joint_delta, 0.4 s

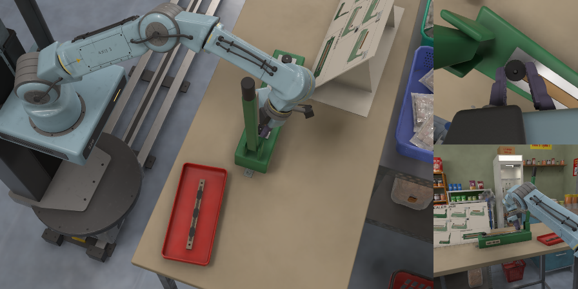R joints -25 57 -38 56 -17 108 96, 671 63 93, -25 -23 -94, -70 71 1, 26. Torso joints 457. Base. Camera 823 -599 1329, -18 42 -89, 94 34 -3

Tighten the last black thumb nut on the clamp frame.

R520524459469541602661494 B500500500
